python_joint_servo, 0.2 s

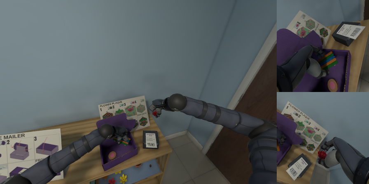R joints 69 66 -63 126 48 -75 58, 531 -259 329, 18 0 -98, 98 0 18, 21, tips 15 26 125, 24 62 125, 6 63 125, -10 41 60, -22 40 55. L joints 57 19 -74 90 41 -61 31, 555 -40 133, 0 0 -100, -77 63 0, 51, tips 15 -13 125, 24 -80 126, 6 -80 126, -10 -41 62, -21 -40 56. Torso joints 807. Base. Camera 137 -27 725, 84 -26 -48, -29 -96 0
right.servo_j([1.205, 1.153, -1.092, 2.196, 0.842, -1.317, 1.019])
right.gripper.move(0.021)
right.move_thumb(0.015, 0.026, 0.125)
right.move_index(0.024, 0.062, 0.125)
right.move_middle(0.006, 0.063, 0.125)
right.move_ring(-0.010, 0.041, 0.060)
right.move_little(-0.022, 0.040, 0.055)
left.servo_j([1.000, 0.330, -1.296, 1.573, 0.720, -1.061, 0.538])
left.gripper.move(0.051)
left.move_thumb(0.015, -0.013, 0.125)
left.move_index(0.024, -0.080, 0.126)
left.move_middle(0.006, -0.080, 0.126)
left.move_ring(-0.010, -0.041, 0.062)
left.move_little(-0.021, -0.040, 0.056)
torso.move(0.807)
base.move(0.000, 0.000, 0.000)

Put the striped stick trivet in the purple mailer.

right.servo_j([1.206, 1.153, -1.092, 2.195, 0.843, -1.317, 1.018])
right.gripper.move(0.007)
right.move_thumb(0.014, 0.030, 0.124)
right.move_index(0.023, 0.061, 0.125)
right.move_middle(0.006, 0.060, 0.124)
right.move_little(-0.021, 0.040, 0.054)
left.servo_j([1.004, 0.331, -1.314, 1.564, 0.720, -1.044, 0.545])
left.gripper.move(0.037)
left.move_thumb(0.015, -0.017, 0.124)
left.move_index(0.024, -0.079, 0.126)
left.move_middle(0.006, -0.078, 0.125)
base.move(0.000, 0.000, -0.001)
